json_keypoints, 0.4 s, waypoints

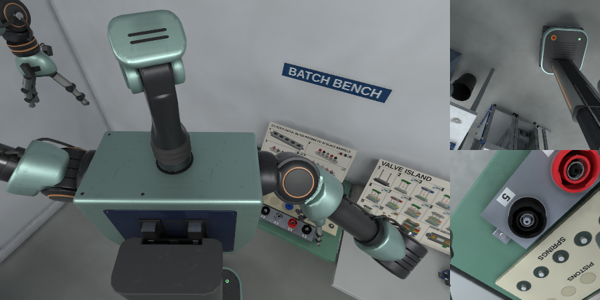R 220 -470 867, 0 0 -100, 96 29 0, 126, tips 0 -75 146, 12 73 147, -12 73 147. L 338 391 1446, 0 0 -100, 0 -100 0, 126, tips 0 75 145, 12 -74 147, -12 -74 147. Base. Camera -235 -92 1882, 66 0 -75, 0 -100 1
{"right": {"points": [220.3, -470.2, 986.8, 150.6, -491.1, 866.6, 290.3, -448.1, 867.0], "thumb": [0.0, -75.2, 146.0], "index": [11.5, 73.5, 146.8], "middle": [-11.5, 73.0, 147.0]}, "left": {"points": [338.4, 391.3, 1566.3, 338.2, 318.2, 1446.3, 338.3, 464.3, 1446.2], "thumb": [0.0, 75.2, 145.4], "index": [11.5, -74.1, 146.5], "middle": [-11.5, -74.1, 146.5]}, "base": [0.0, 0.0, 0.000]}

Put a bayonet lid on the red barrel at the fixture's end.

{"right": {"points": [236.8, -457.2, 987.3, 176.5, -475.2, 867.1, 297.5, -438.0, 867.4], "thumb": [0.0, -62.5, 146.0], "index": [11.5, 60.3, 146.8], "middle": [-11.5, 60.1, 147.2]}, "left": {"points": [338.5, 391.3, 1566.2, 338.3, 318.1, 1446.3, 338.4, 464.2, 1446.2]}, "base": [0.0, 0.1, 0.000]}
